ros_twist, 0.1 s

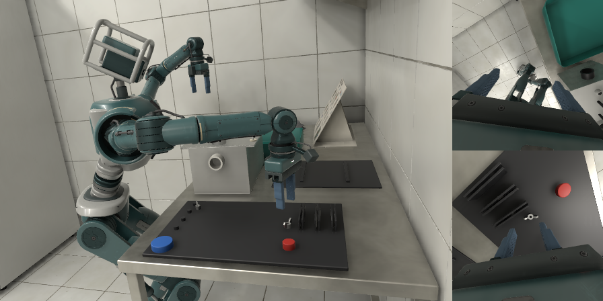R 475 -507 83, -1 0 -100, -68 -73 0, 48. L 327 329 302, 0 0 -100, 49 -87 0, 110. Base. Camera 261 -1308 464, 9 96 -27, 99 -12 -10

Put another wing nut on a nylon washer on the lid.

right_twist: {linear: {x: 0.000, y: -0.039, z: -0.012}, angular: {x: 0.00, y: -0.07, z: -0.08}}
right_gripper: {position: 0.048}
left_twist: {linear: {x: 0.000, y: 0.000, z: 0.000}, angular: {x: 0.00, y: 0.00, z: 0.00}}
left_gripper: {position: 0.110}
cmd_vel: {linear: {x: 0.000, y: 0.000}, angular: {z: 0.00}}
